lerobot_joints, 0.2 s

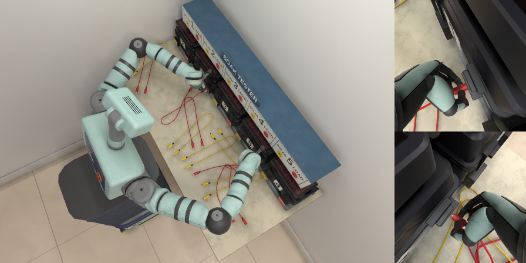R joints 117 80 -103 96 -105 78 -67, 617 -296 52, 24 57 -78, 5 -81 -58, 1, tips 14 29 90, 16 48 92, 5 38 53. L joints 115 60 -92 99 -121 90 -32, 626 149 51, 43 -47 -77, 11 -81 57, 1, tips 12 -29 89, 16 -47 92, 6 -38 52. Torso joints 109. Base. Camera 207 -456 1265, 20 32 -93, 87 -49 2
{"right_j1.pos": 117.4, "right_j2.pos": 80.3, "right_j3.pos": -103.3, "right_j4.pos": 96.4, "right_j5.pos": -105.0, "right_j6.pos": 77.7, "right_j7.pos": -66.8, "right_grip.pos": 1, "right_thumb_x.pos": 13.9, "right_thumb_y.pos": 29.2, "right_thumb_z.pos": 89.8, "right_index_x.pos": 15.7, "right_index_y.pos": 47.7, "right_index_z.pos": 91.7, "right_middle_x.pos": 5.5, "right_middle_y.pos": 37.9, "right_middle_z.pos": 52.7, "left_j1.pos": 114.7, "left_j2.pos": 60.3, "left_j3.pos": -92.3, "left_j4.pos": 98.7, "left_j5.pos": -121.1, "left_j6.pos": 90.1, "left_j7.pos": -31.5, "left_grip.pos": 1, "left_thumb_x.pos": 11.6, "left_thumb_y.pos": -28.6, "left_thumb_z.pos": 89.2, "left_index_x.pos": 15.6, "left_index_y.pos": -46.5, "left_index_z.pos": 91.7, "left_middle_x.pos": 5.6, "left_middle_y.pos": -38.0, "left_middle_z.pos": 52.3, "t1.pos": 108.8, "forward.pos": 0.0, "left.pos": 0.0, "turn_left.pos": 0.0}

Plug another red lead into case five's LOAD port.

{"right_j1.pos": 117.5, "right_j2.pos": 79.4, "right_j3.pos": -103.5, "right_j4.pos": 95.8, "right_j5.pos": -105.4, "right_j6.pos": 78.5, "right_j7.pos": -64.9, "right_grip.pos": 0, "right_thumb_x.pos": 18.3, "right_thumb_y.pos": 50.3, "right_thumb_z.pos": 75.7, "right_index_x.pos": 20.6, "right_index_y.pos": 25.8, "right_index_z.pos": 72.8, "right_middle_x.pos": 5.5, "right_middle_y.pos": 37.4, "right_middle_z.pos": 53.4, "left_j1.pos": 114.6, "left_j2.pos": 59.7, "left_j3.pos": -92.3, "left_j4.pos": 97.2, "left_j5.pos": -120.9, "left_j6.pos": 89.8, "left_j7.pos": -32.5, "left_grip.pos": 0, "left_thumb_x.pos": 17.8, "left_thumb_y.pos": -50.0, "left_thumb_z.pos": 74.6, "left_index_x.pos": 20.6, "left_index_y.pos": -24.2, "left_index_z.pos": 73.5, "left_middle_x.pos": 5.7, "left_middle_y.pos": -38.0, "left_middle_z.pos": 52.4, "t1.pos": 108.8, "forward.pos": 0.1, "left.pos": 0.1, "turn_left.pos": 0.0}
